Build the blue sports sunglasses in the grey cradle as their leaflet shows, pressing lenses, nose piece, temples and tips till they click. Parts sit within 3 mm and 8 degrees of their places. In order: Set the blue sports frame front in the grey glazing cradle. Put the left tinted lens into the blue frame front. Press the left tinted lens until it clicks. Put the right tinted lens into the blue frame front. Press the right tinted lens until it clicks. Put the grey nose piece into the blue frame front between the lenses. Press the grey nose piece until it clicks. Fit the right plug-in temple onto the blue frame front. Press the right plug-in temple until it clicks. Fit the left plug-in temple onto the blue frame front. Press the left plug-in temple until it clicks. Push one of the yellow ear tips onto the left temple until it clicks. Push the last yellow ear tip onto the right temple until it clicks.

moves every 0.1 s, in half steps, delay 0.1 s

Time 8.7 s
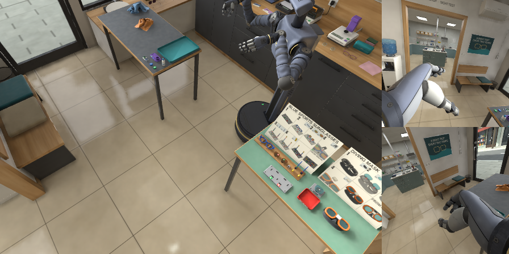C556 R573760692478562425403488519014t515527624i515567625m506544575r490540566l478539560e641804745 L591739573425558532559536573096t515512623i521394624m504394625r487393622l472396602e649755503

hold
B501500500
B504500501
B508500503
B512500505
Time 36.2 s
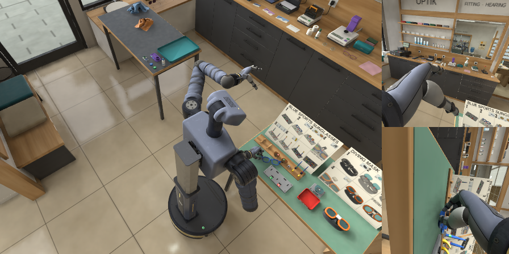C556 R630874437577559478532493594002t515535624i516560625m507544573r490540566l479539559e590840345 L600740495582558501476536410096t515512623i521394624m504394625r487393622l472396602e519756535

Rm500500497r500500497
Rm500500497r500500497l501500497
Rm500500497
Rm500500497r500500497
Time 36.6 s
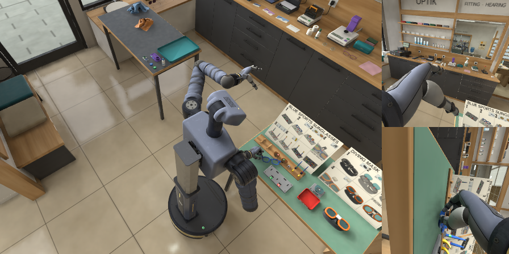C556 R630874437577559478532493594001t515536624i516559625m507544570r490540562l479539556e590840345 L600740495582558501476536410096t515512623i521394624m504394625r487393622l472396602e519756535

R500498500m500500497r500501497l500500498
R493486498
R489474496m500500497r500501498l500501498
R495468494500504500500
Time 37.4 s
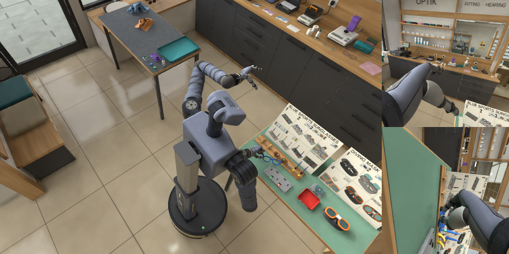C556 R631865434576560473538493592001t515536624i516559625m507544563r490542557l479540552e589840345 L600740495582558501476536410096t515512623i521394624m504394625r487393622l472396602e519756535

R548480448494534499500
R541490443494536499500
R534498444496536501500
R524506451496534501500
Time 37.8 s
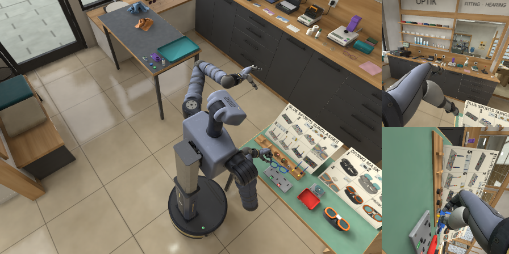C556 R641861422566559452561497579001t515536624i516559625m507545563r490542556l478541551e590840346 L600740495582558501476536410096t515512623i521394624m504394625r487393622l472396602e519755535

R518510462494530499500
R511510478494522499500
R506508492497514500500
R503508497
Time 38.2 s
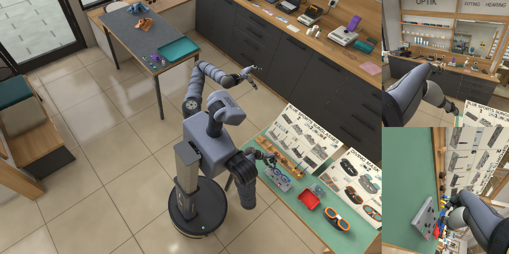C556 R644863413553557437577500564001t515536624i516559625m507545563r490542556l478541551e588841349 L600740495582558501476536410096t515512623i521394624m504394625r487393622l472396602e519755535

R502508499500502500500
hold
hold
hold
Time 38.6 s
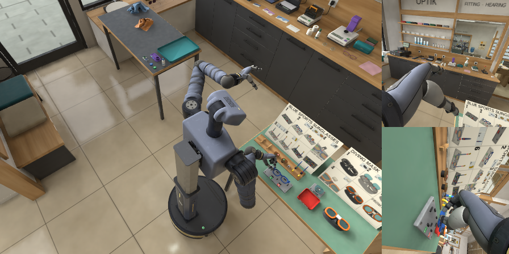C556 R645864412551557435579500562001t515536624i516559625m507545563r490542556l478541551e588841350 L600740495582558501476536410096t515512623i521394624m504394625r487393622l472396602e519755535

R498514501500502500500
R498526501
R497528500500502500500
R497524500
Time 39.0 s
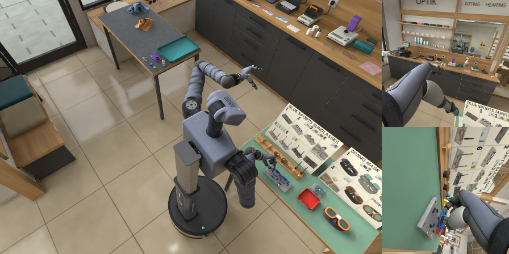C556 R644867412550557435579500561001t515536624i516559625m507545563r490542556l478541551e587842350 L600740495582558501476536410096t515512623i521394624m504394625r487393622l472396602e519755535

R498518501
R500512500t502514495i502488496
Rt501505499i501496499
R500504500t500499500i500501500
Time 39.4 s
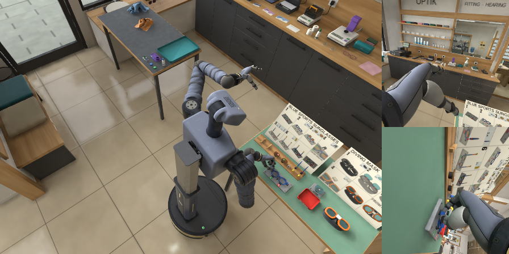C556 R644871413550557435580500561001t515536624i516559625m507545563r490542556l478541551e586842351 L600740495582558501476536410096t515512623i521394624m504394625r487393622l472396602e519755535

Rt500498500i500502500
Rt500497500i499503500
Rt500497500
Ri500502500
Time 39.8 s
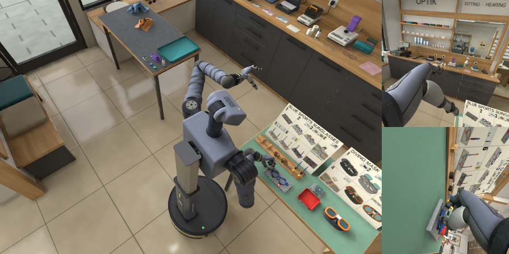C556 R644871413550557435580500561005t515534624i516562625m507545563r490542556l478541551e586842350 L600740495582558501476536410096t515512623i521394624m504394625r487393622l472396602e519755535

Rt500497500m500499505r500500503l500500503
Rt500497500i500502500m499500505r500499504l500499503
Rm499499504r500498507l501498506
Rt500498500m500498505r500500504l500499503
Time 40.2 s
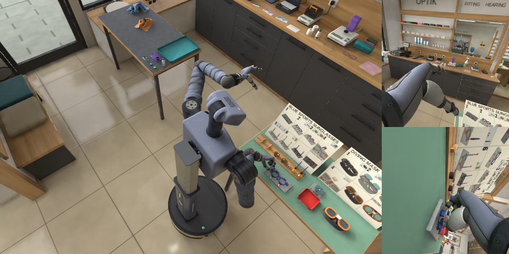C556 R644871413550557435579500561009t515530624i516564625m507545567r490542558l478541553e586842351 L600740495582558501476536410096t515512623i521394624m504394625r487393622l472396602e519755535

Rm500498505r500500504l500500503
Rr500500502l500500502
Rm500500502r500500502
Rm500501502r500500502
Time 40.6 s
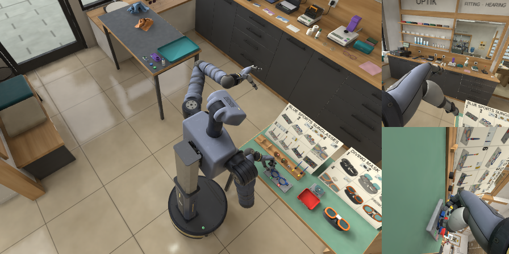C556 R644871413550557435579500561011t515529624i515566625m506543572r490541564l478540558e586842350 L600740495582558501476536410096t515512623i521394624m504394625r487393622l472396602e519755535

R500498500l501500501e509498498
R502484499503500500500r500499501l501500501
R503472500505502503500t500495500i499505500r500499501
R508472504512502508500t500487500i499512500l500500501
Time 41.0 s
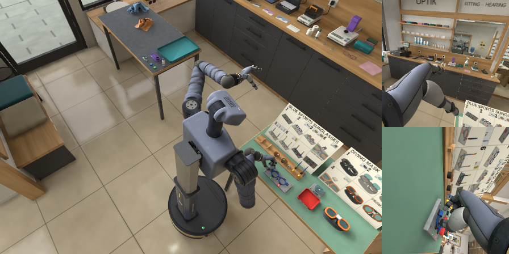C556 R644869413550558435580499561011t515528624i515566625m506543574r490541566l479539559e588842350 L600740495582558501476536410096t515512623i521394624m504394625r487393622l472396602e519755535

R514476507520502512500i500512500
R519482507524502516500
R522488508528502518500
R523490509529502520500
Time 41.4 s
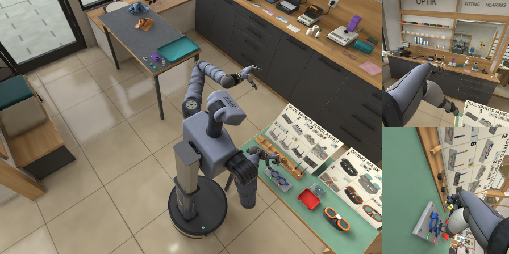C556 R647865414542572445581498559030t515516624i515578625m506544574r490540566l478539560e588841350 L600740495582558501476536410096t515512623i521394624m504394625r487393622l472396602e519755535

R522492508529502520500
R525492508531502519500
R524494506531502519500
R523494509529504520500
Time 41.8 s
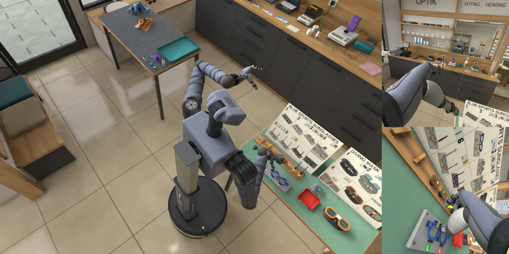C556 R652864417529588463582496557030t515516624i515578625m506544574r490540566l478539560e589841348 L600740495582558501476536410096t515512623i521394624m504394625r487393622l472396602e519755535

R523496509529504520500
R523498509531502519500
R524498506531502519500
R524498506529502520500
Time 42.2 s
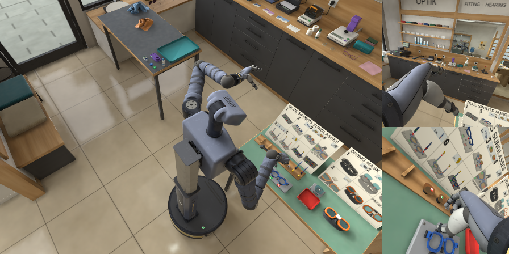C556 R657864420515598485584496554030t515516624i515578625m506544574r490540566l478539560e591840347 L600740495582558501476536410096t515512623i521394624m504394625r487393622l472396602e519755535

R523498509529502520500
R523500509531502519500e512496493
R525500508531504519500
R525500508529504520500
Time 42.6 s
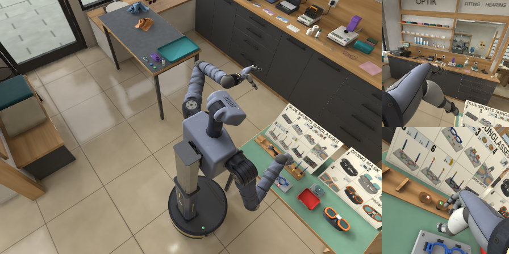C556 R662864423500600508585496552030t515516624i515578625m506544574r490540566l478539560e592840346 L600740495582558501476536410096t515512623i521394624m504394625r487393622l472396602e519756535

R522500508531502521500
R522502508531502519500
R522504508531502519500
R519504507529502520500
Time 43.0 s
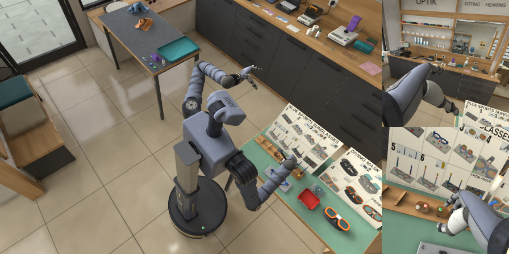C556 R666864425486594531587497549030t515516624i515578625m506544574r490540566l478539560e594839346 L600740495582558501476536410096t515512623i521394624m504394625r487393622l472396602e519756535

R517502504529504520500
R513502503527504517500
R508504501524502514500
R506504501517502512500
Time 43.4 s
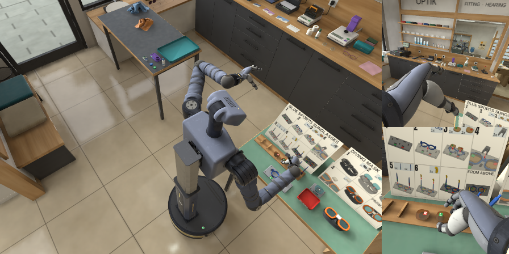C556 R669864427475582551588499547030t515516624i515578625m506544574r490540566l478539560e595839346 L600740495582558501476536410096t515512623i521394624m504394625r487393622l472396602e519756535

R503504500512502508500
hold
hold
R499500498500500500500
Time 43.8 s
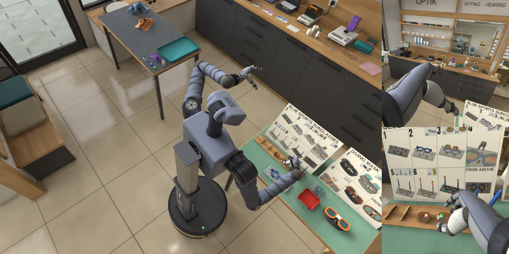C556 R670864427471577557589499546030t515516624i515578625m506544574r490540566l478539560e595839346 L600740495582558501476536410096t515512623i521394624m504394625r487393622l472396602e519756535

hold
R500502500
R500510500
R498518501500498500500
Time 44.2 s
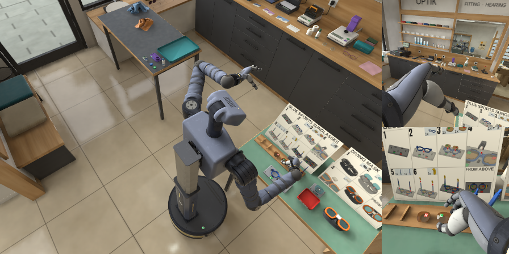C556 R670865427471577557589499546030t515516624i515578625m506544574r490540566l478539560e595839346 L600740495582558501476536410096t515512623i521394624m504394625r487393622l472396602e519756535

R498522501
R500518500
R499514498
R499510498
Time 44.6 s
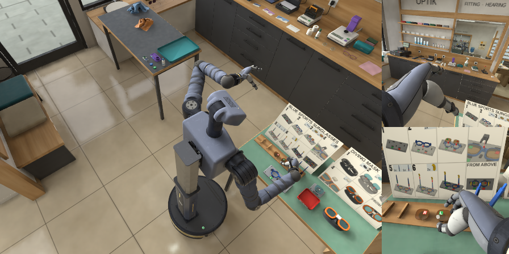C556 R669869427471577557588499547030t515516624i515578625m506544574r490540566l478539560e595839347 L600740495582558501476536410096t515512623i521394624m504394625r487393622l472396602e519756535

hold
hold
Rt500505501i500496500
Ri500495500
Rt500505500i500495500
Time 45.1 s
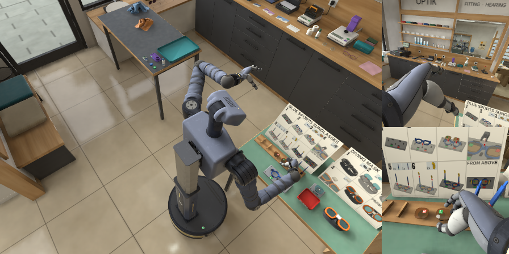C556 R669870427471577557588499547030t515516624i515578625m506544574r490540566l478539560e594839347 L600740495582558501476536410096t515512623i521394624m504394625r487393622l472396602e519756535

Rt500505500i500495500
Rt500505500i500495500
Ri500495500
Rt500501500i500498500
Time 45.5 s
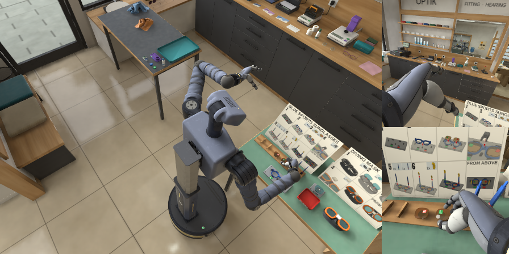C556 R669870427471577557588499547020t515523625i515571625m506544574r490540566l478539560e594839347 L600740495582558501476536410096t515512623i521394624m504394625r487393622l472396602e519756535

Rt500504499i500496499r500500499
Rt501508498i501492498m500500497r500500497l501500497
Rt501509498
Rt501509498i501491498m500500497r500500497
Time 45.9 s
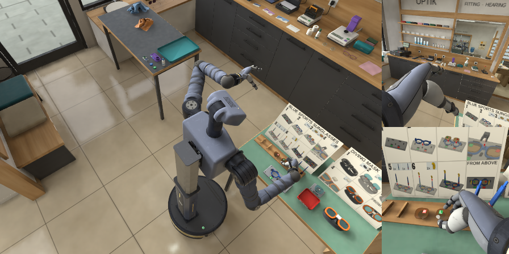C556 R669870427471577557588499547018t515524624i515570625m506544573r490540565l478539559e594839347 L600740495582558501476536410096t515512623i521394624m504394625r487393622l472396602e519756535

Rm500500497r500500497l501501498
Rm500500497l501501498
Rm500500497r500500497l500500498
Rm500500497r500500497l500500498
R500498500
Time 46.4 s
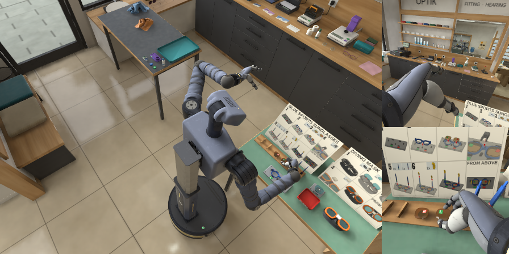C556 R669870427471577557588499547018t515524624i515570625m507544568r490540560l479540555e594839347 L600740495582558501476536410096t515512623i521394624m504394625r487393622l472396602e519756535

R496484498t500508498m500500497r500501497l500501498
R488470495
R466470481
R445476465m500501498r500501499l500501498
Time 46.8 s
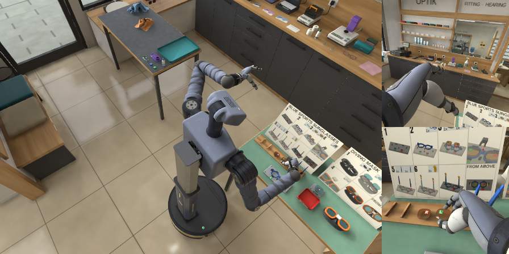C556 R667866426471577557588499547018t515524624i515570625m507544565r490541557l478541552e594839346 L600740495582558501476536410096t515512623i521394624m504394625r487393622l472396602e519756535

R434486443500500503500
R434496427
R446506422501498502500r500501499e437490440
R463512427
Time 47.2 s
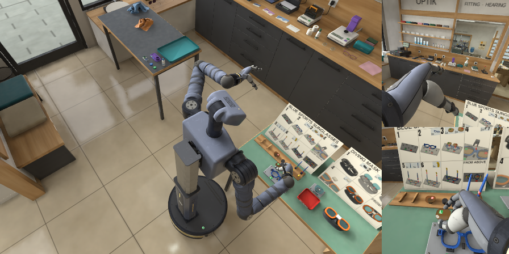C556 R653863413470577557589500546018t515524624i515569625m507545563r490542557l478542551e581839333 L600740495582558501476536410096t515512623i521394624m504394625r487393622l472396602e519756535

R478518448
R491520471
R497516487
R500510497
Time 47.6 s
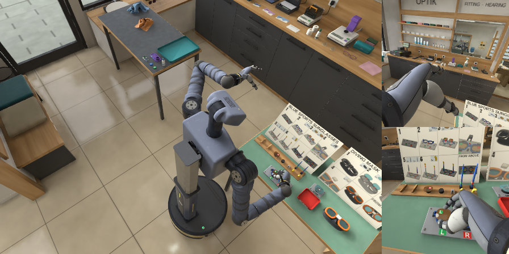C556 R649867403470576557588500547018t515524624i515569625m507545563r490542556l478542551e573837326 L600740495582558501476536410096t515512623i521394624m504394625r487393622l472396602e519756535

R500506500
hold
hold
R500502500499498498500
R501506502499496496500
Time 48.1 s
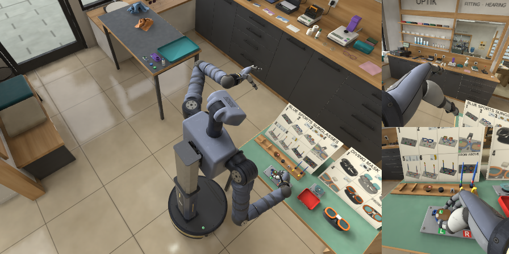C556 R649868403470576557588500547018t515524624i515569625m507545563r490542556l478542551e573837325 L600740495582558501476536410096t515512623i521394624m504394625r487393622l472396602e519756535

R501508502500496497500
R500508500t500506499i501494499r500501500
R502504499502498499500t500502500i500498500
R500502500t500499500i500501500r500499500
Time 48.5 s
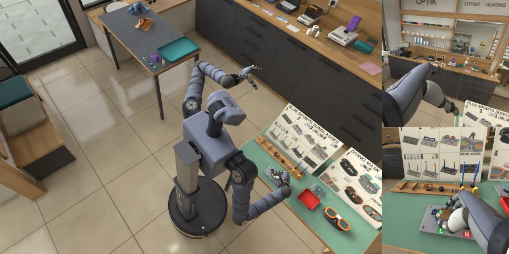C556 R649870403469577556587499549018t515524624i515570625m507545563r490542556l478542551e573837325 L600740495582558501476536410096t515512623i521394624m504394625r487393622l472396602e519756535

Rt500498500i500502500r500499500
Rt500496500i500503500
Rt500495500i500504500
Rt499495500
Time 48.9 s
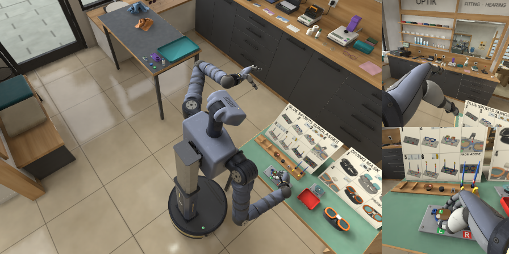C556 R649870403470577556587498550021t516523624i515572625m507545563r490542556l478542551e573837325 L600740495582558501476536410096t515512623i521394624m504394625r487393622l472396602e519756535

R500500500t499496500m500500501r500500501l500500501
Rm500499505r500500503l500498504
Ri500501500m500498507r500499503l500499503
Rm500498508r500499507l501498505
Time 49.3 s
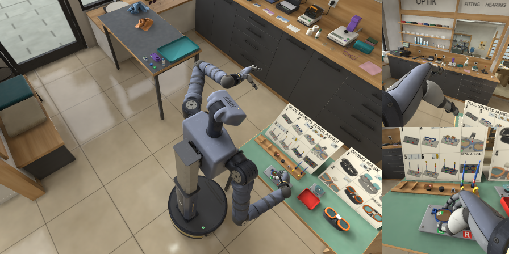C556 R649870403469577556587498550027t515518624i515575625m507544564r490542557l478541552e573837325 L600740495582558501476536410096t515512623i521394624m504394625r487393622l472396602e519756535

Rm500500506l501500503
Rm500501504l500500503
Rr500500502l500500502
Rr500500502
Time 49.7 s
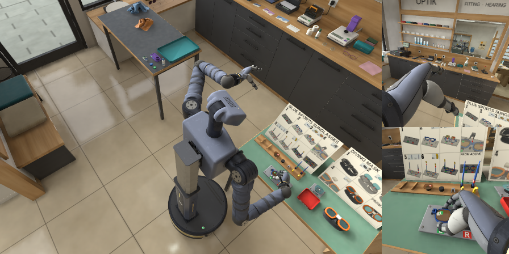C556 R649870403470577556587498550027t515518624i515576625m507543573r490541564l478540557e573837325 L600740495582558501476536410096t515512623i521394624m504394625r487393622l472396602e519756535

R500498500m500500501l500500501
R500492500l500500501
R500488500t500504500i500496500l501499502
Rt500512500i500488500
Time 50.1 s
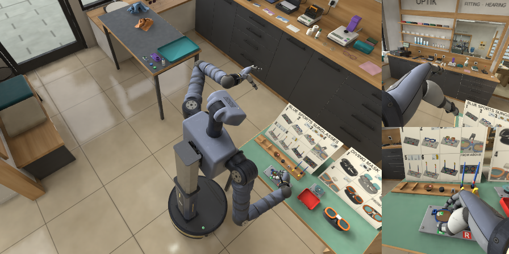C556 R649869403470577556587498550027t515518624i515576625m507544574r490541566l478540558e573837325 L600740495582558501476536410096t515512623i521394624m504394625r487393622l472396602e519756535

R500498500498500501500i500488500
Rt500510500i500488500
R500500500t500503500i500494500
Rt500502500i500496500
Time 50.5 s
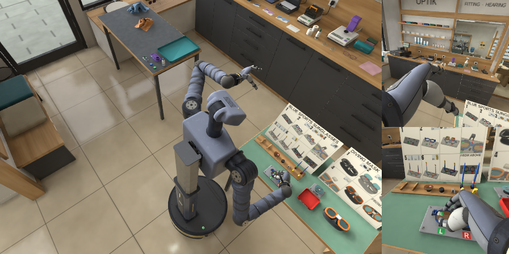C556 R649868403469577556587499550009t515530624i515563626m507543574r491541566l479539560e574837325 L600740495582558501476536410096t515512623i521394624m504394625r487393622l472396602e519756535

R500502500498500501500t500502500
Rt500503500i500499500
Ri501496499m500500499l500500499
R502508499t500502500i500500499m499500500l500501500
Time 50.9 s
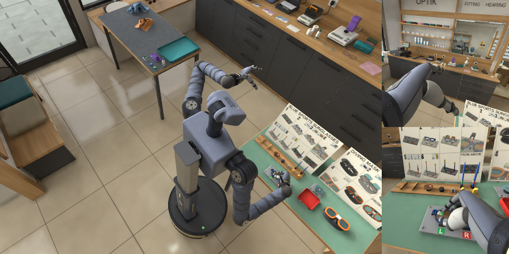C556 R649869403469577555587500550005t515532624i515560626m507544574r491541566l479539560e574837325 L600740495582558501476536410096t515512623i521394624m504394625r487393622l472396602e519756535

R502514499i500501500
R499520498
R499526498498500501500
R499534498t498505498i500498499m500500499r500500499l500500499
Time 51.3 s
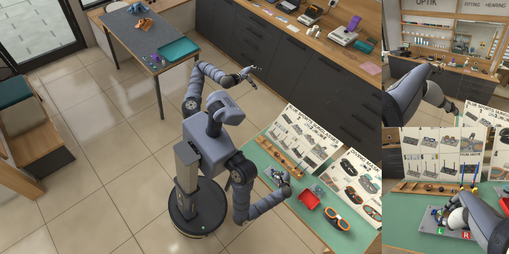C556 R649869403469577556587499550004t518532624i517558625m506544574r491541566l479540560e574836325 L599739495582557501476536410096t515512623i521394624m504394625r487393622l472396602e519755535

R499538498t498509497i500495498m501500497r499500497l500500497
R499538498
Rt497510498m500500497r500500497
R497536500m500500497r500500497l501501498
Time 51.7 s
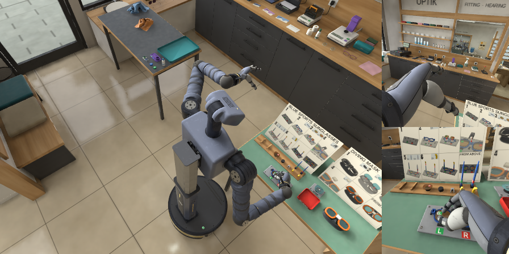C556 R650870403469577556587498550002t520533624i517556623m507544572r490541563l479540557e575836325 L599739495582557501476536410096t515512623i521394624m504394625r487393622l472396602e519756535

hold
R492532496m500500497r500500497l501501498
R492518496m500500497l500500498
R493504498m500500497r500501497l500500498
